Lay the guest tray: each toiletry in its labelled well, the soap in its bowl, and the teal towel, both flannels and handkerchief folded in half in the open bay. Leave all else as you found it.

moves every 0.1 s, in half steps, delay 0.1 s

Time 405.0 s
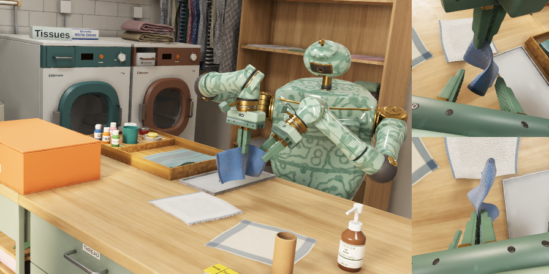C513 R537600633500600500426500567005e508559698 L552604638431570484478500598055e648607646

hold
hold
hold
L500500502500500500497
hold
L502500502500500500497
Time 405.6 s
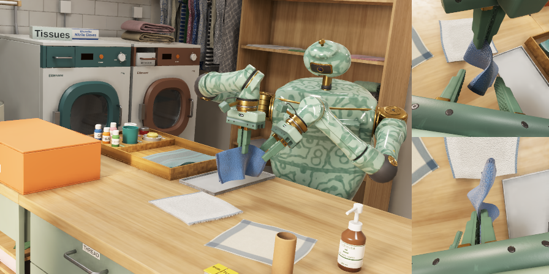C513 R537600633500600500426500567005e508559698 L552604638431570484478500598052e649606646

L502498500
L500498500500500500497
hold
L500498502500500500497
hold
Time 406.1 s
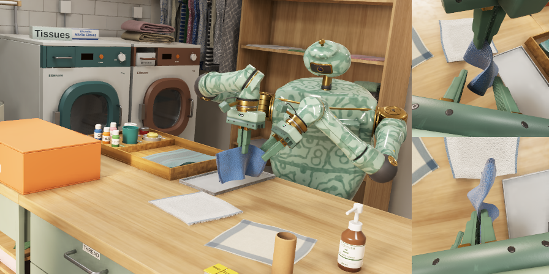C513 R537600633500600500426500567005e508559698 L552604638431570484478500598043e649606646

L502498502500500500497
hold
L500500500500500500497
L500500500
L500500502500500500497
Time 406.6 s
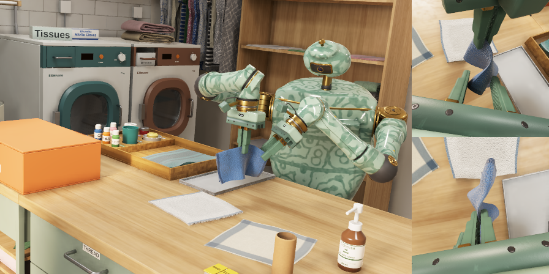C513 R537600633500600500426500567005e508559698 L552604638431571484478500598037e649606646

hold
L502498502500500500497
hold
L500498500500500500497
hold
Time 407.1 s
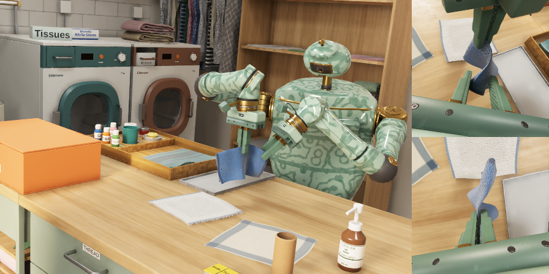C513 R537600633500600500426500567005e508559698 L553604638431571484478500598029e649606646

L500498502500500500497
hold
L502498502498500500497
hold
L500500500500500500497
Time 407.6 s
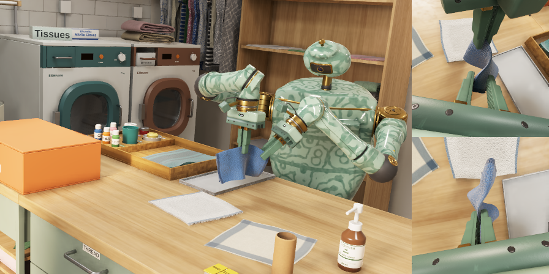C513 R537600633500600500426500567005e508559698 L553604638431571484478501598023e649606646

hold
L500500502500500500497
hold
L502498502500500500497
hold
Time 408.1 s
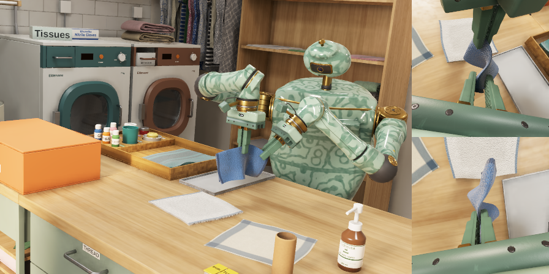C513 R537600633500600500426500567005e508559698 L552604638431571484478501598014e649606646

L500498500500500500497
hold
L500498502500500500497
hold
L502498502500500500497
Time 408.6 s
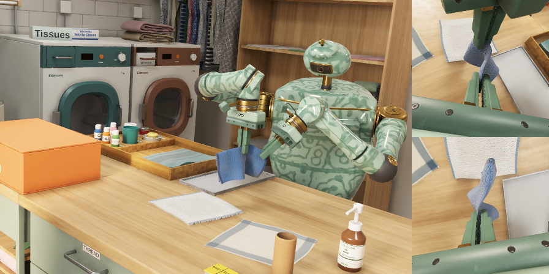C513 R537600633500600500426500567005e508559698 L552604638431571484478501598007e648606646

hold
hold
L500500500
hold
L500500502500500500507
L500498502
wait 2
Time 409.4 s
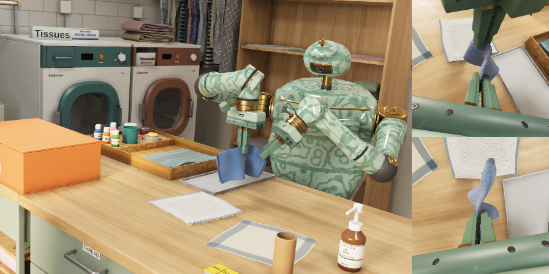C513 R537600633500600500426500567005e508559698 L553604638431571484478500598006e649606646

hold
hold
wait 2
L498496506498492504500
L496492512498482506500
L494488518498474508500
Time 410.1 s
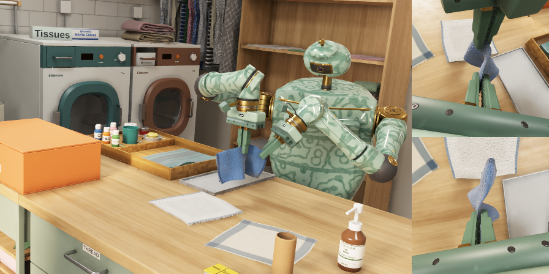C513 R537600633500600500426500567005e508559698 L552603638431570481474501597006e648606646

L492484520498470508500
L492484520496466508500e472496510
L492484520496464508500
L494486518496464508500
L494484516496466508500
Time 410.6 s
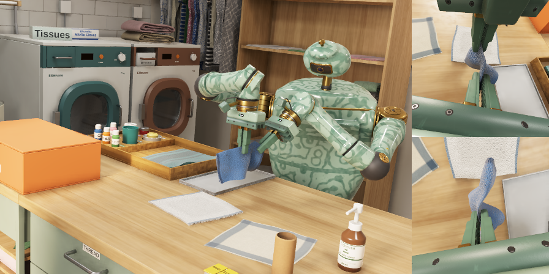C513 R537600633500600500426500567005e508559698 L550600643435564459447500585006e643605648

L496486514494466508500
L496486512494466508500
L498488512494472506500
L500492510496480504500
L500494506498490504500
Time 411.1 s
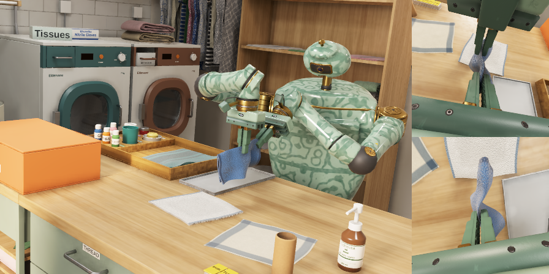C513 R537600634500600500426500567005e508559698 L549597646446558440426501567006e634603652

hold
hold
hold
hold
hold
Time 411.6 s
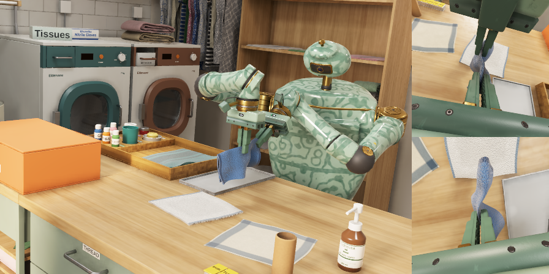C513 R537600634500600500425500567005e508559698 L549597646446557438424500565006e632603653

hold
hold
hold
hold
hold
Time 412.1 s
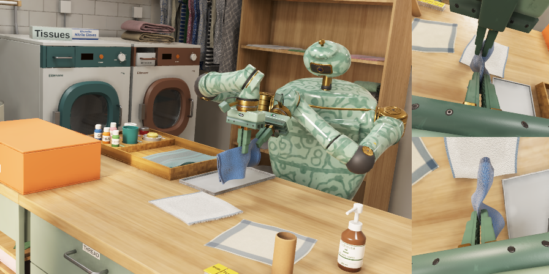C513 R537600634500600500425500567005e508559698 L549597646446557438424500565006e632603653

hold
hold
hold
hold
hold
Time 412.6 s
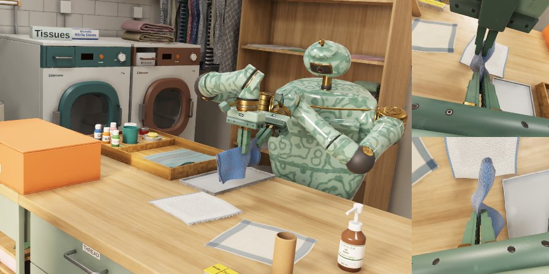C513 R537600634500600500425500567005e508559698 L549597646446557438424500565006e632603653

hold
hold
hold
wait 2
R500490500 L504488504500498500500
R500480500 L506478506
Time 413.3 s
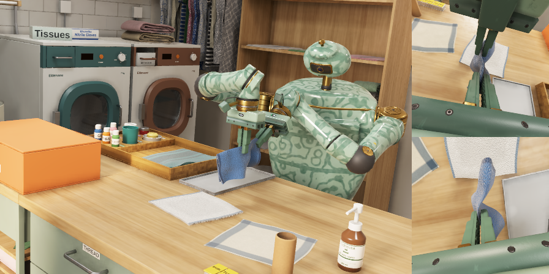C513 R537600634500600500425500567005e508559698 L549597646446557438424500565006e632603653

R500476500 L506472508e494482500
R500478500 L506474508e498476496
R500486500 L506484506e500482496
hold
L502498504
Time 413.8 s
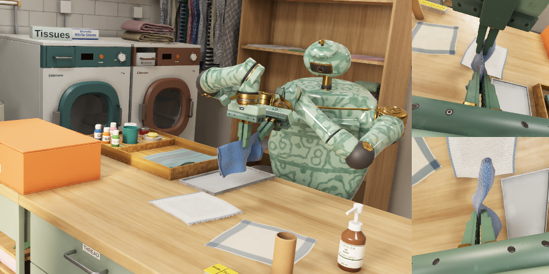C513 R537595634500600500426500567005e509556699 L550591647447557437424500564006e632599653

hold
hold
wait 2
B499498500
B497495500
B494491500
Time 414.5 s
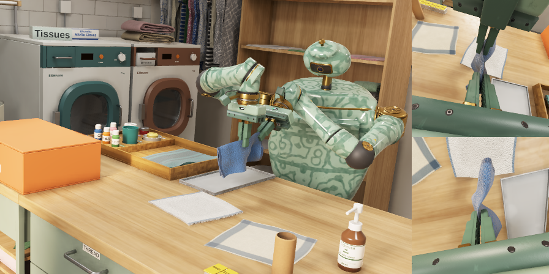C513 R537595634500600500426500567005e509556699 L550591647447557438424500564006e631599653

B491487500
B488484500
B486480500
B484477500
B481474500
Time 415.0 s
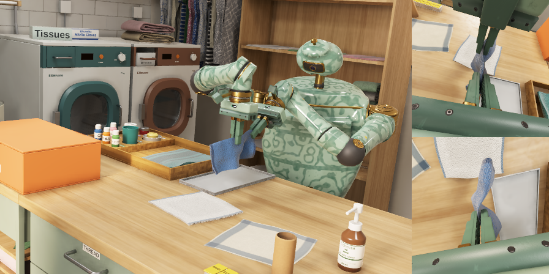C513 R531595642500600500426500567005e504556706 L544591655447557438424500564006e626599660

R498500500 B479471500
B477467500
B476465500
B474463500
B472460500
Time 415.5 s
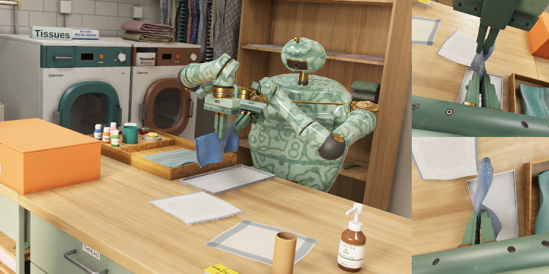C513 R518595658500600500426500567005e492556721 L531591672447557437424500564006e614599676

B471459500
B470457500
B469456500
B468455500
B468454500
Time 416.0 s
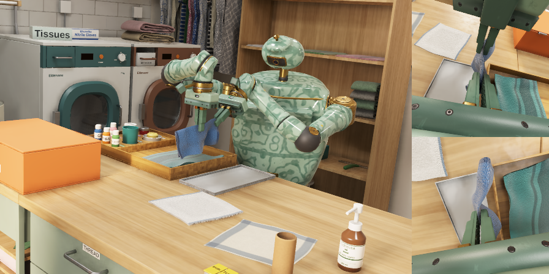C513 R502595680500600500426500567005e476556742 L515592693447557438424500564006e598598697

B468454500
B468454500
B468454500
B468454500
B468455500
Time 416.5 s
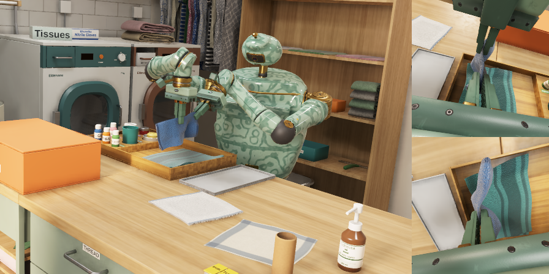C513 R484595703500600500426500567005e458556766 L497591717447557437424500564006e580599720

B469457500
B471459500
B472460500
B474462500
B475464500
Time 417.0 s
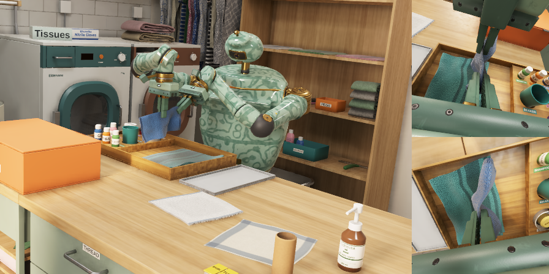C513 R467595725500600500426500567005e441556788 L480591738447557437424500564006e563598742

B477467500
B478469500
B480472500
B483476500
L502498502 B485479500
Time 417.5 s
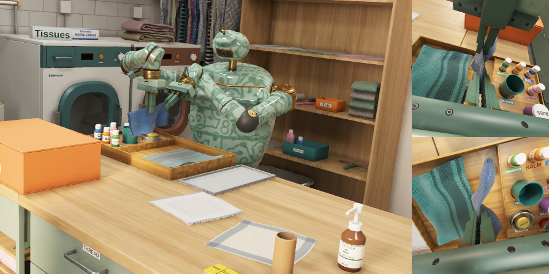C513 R455595741500600500426500567005e428556804 L468591755447557437424500564006e550599759

B488482500
B490485500
B493490500
B495494500
hold
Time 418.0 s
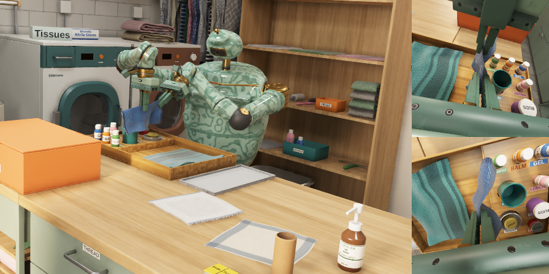C513 R449595749500600500426500567005e422556813 L462591762447557437424500564006e544598768

hold
hold
hold
hold
R500498502 L500498502
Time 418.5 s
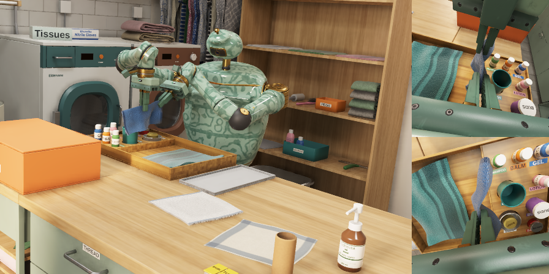C513 R449595749500600500426500567005e421556814 L462591762447557437424500564006e544598768

hold
hold
R502500500
hold
hold
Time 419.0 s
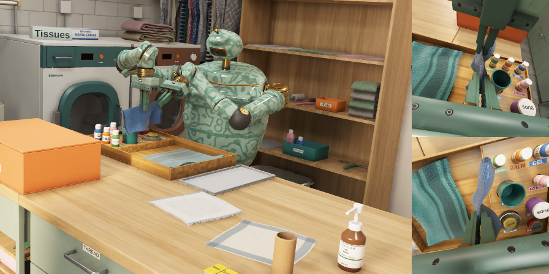C513 R449595749500600500426500567005e421556814 L462591762447557438424500565006e544598768

hold
hold
hold
R496514500 L498512502
R492528498 L494528500
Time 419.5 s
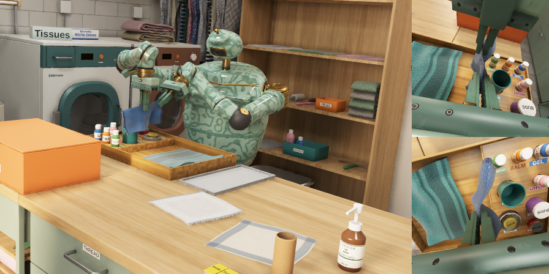C513 R449595749500600500425500567005e421556814 L462592762447557438424500565006e544598768

R490542496 L492542500
R492548496 L492548500
R494548498 L496546500
R496544498 L498544502
R500538498502500502500 L504538502502500502500
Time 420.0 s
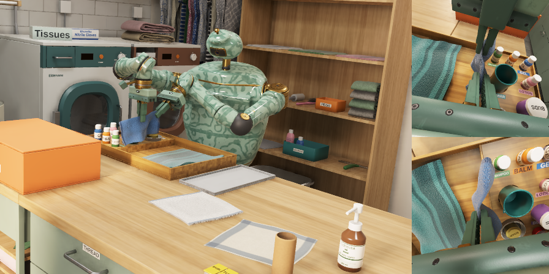C513 R447607748500600500425500567005e419562814 L460603762447557437424500564006e545604769

R506534500504500506500 L508534504504500506500
R514530502506500508500 L516528504506500508500
R520528502506500508500 L522526504508500508500
R524526502506500508500 L526524502508500508500
R526524500506498510500 L530524502508500508500
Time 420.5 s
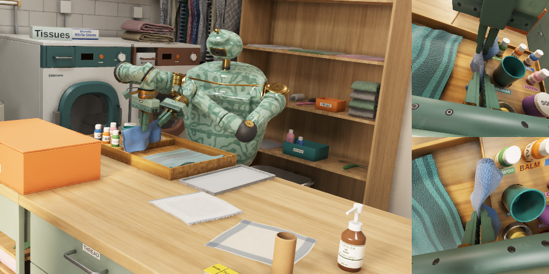C513 R450615748495600505426493567005e420566811 L463612762445558440423493564006e551610768

R526522500508500510500 L530522500508500510500e542522488
R526522498508500510500 L528522500508500510500
R524522498508500510500 L526522498510502510500
R524522496510500512500 L526522498510502512500
R524522496510500512500 L526520496510500512500
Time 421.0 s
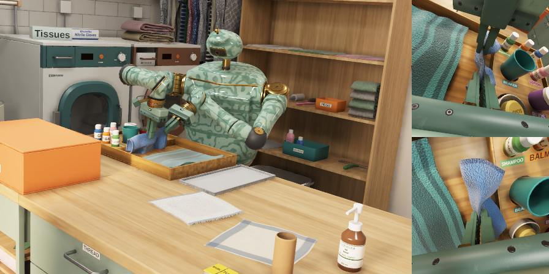C513 R457621748487598512427482566005e427567805 L470618761439557445425482564006e561617766

R526520494510500512500 L526520494510500512500
R524518494510500512500 L526518494512500512500
R524518494510500514500 L526518494512500512500
R524518494510500514500 L526518494510500512500
R522516494510500512500 L524516492510500512500
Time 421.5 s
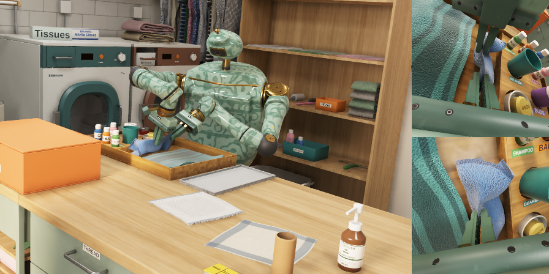C513 R463627747476595521430468563005e438567798 L477624759433555450427468561006e573623765

R522514494510500512500 L524514494510500512500
R520514494510500512500 L522514494510500512500
R516510496508500510500 L518510496508500510500
R512506496506500506500 L512506496506500506500
L506504500
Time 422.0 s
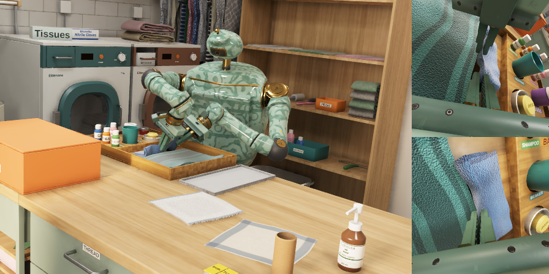C513 R468631745467590529433456560005e452569792 L482627758428552454431456558006e584627767

hold
hold
hold
R504500498502500504500 L504498498
R508502494506500506500 L508498494502500502500
R510502490508500510500 L512498490
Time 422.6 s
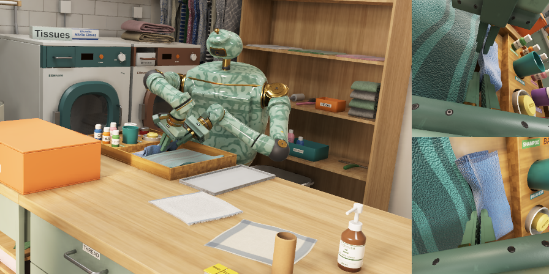C513 R469631745466589530434454559005e455569791 L482628757428552454431455557006e586628767

R514500490508500510500 L514498490
R514500490508498512500 L516496490e522488492
R514500490510498512500 L516496490e522488492
R512504496510498510500e578520497 L512498490500502500500e518494496
R508500496504500506500e566506503 L508500494e512498500
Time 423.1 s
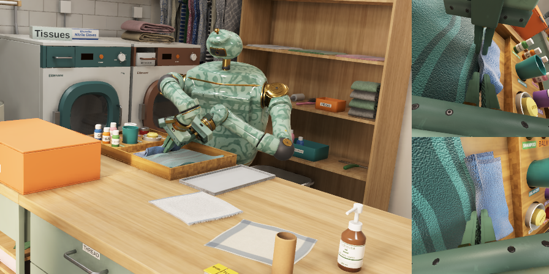C513 R472631742458583538438444555005e471574789 L486628754428552455432454557006e591626766

R504494494e540500504 L504498498
hold
R500500500
hold
hold
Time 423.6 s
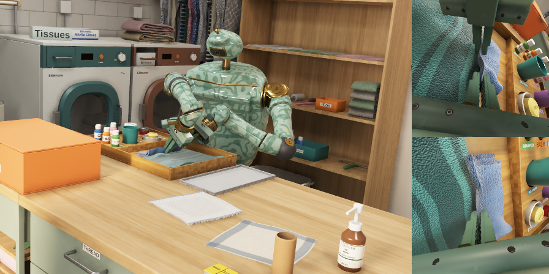C513 R473631741456581539440441554005e481575789 L487628753427552455432454557006e592626766

hold
R500500502500500500511
hold
hold
hold
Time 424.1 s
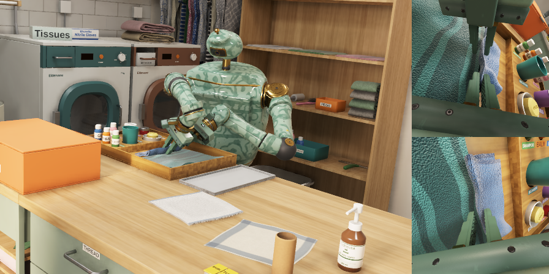C513 R473631741456581539440441554016e480574789 L487628753427552455432454558006e592626766

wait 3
R496500502494500494500
R492502502488500488500e434454503
R492500504482500480500e406450509
R494500506478500474500e388462515
R498500506474500472500
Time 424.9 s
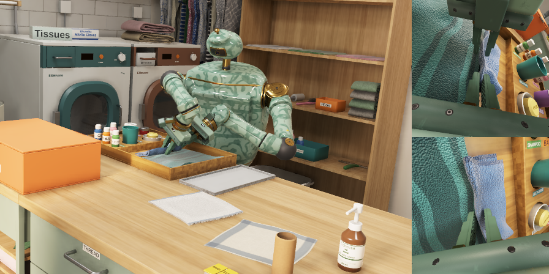C513 R472632741463587533435450558016e469567790 L487628753427552455432454558006e592625766

R498498504474500472500
R498498502474500472500
R500498502476500472500
R500500500476500472500
R500498500476500472500
